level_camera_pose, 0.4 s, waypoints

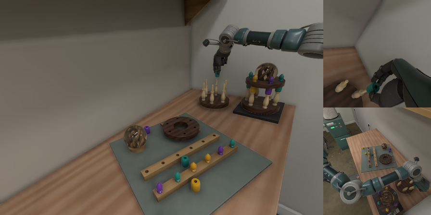R 304 242 907, 0 100 1, 8 -1 100, 18, tips 15 29 124, 24 62 126, 6 62 125, -10 42 56, -22 41 51. Base. Camera 421, -4 44 90, 100 9 0
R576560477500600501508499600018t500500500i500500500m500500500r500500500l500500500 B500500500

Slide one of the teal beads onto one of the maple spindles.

R576564477499600500508500600003t502514496i498492497m500494497r500501499
